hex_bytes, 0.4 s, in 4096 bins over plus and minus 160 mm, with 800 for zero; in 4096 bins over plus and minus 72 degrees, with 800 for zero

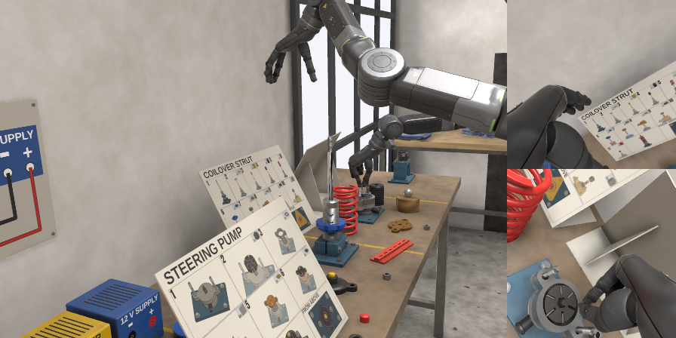R 354 455 1627, 5 99 14, -99 4 10, 0, tips 15 38 124, 17 51 125, 6 45 63, -10 43 56, -22 41 51. L 103 65 1317, 0 100 0, 88 0 -47, 96, tips 15 12 123, 21 -106 124, 4 -106 125, -13 -107 122, -28 -104 102. Base. Camera 567, -1 23 97, 100 5 0

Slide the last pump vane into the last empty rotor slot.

7FF7F089F800800800FFF800800800800800800800800800800800800800800800800800800800800800000800800800800800800800800800800800800800800800800800800
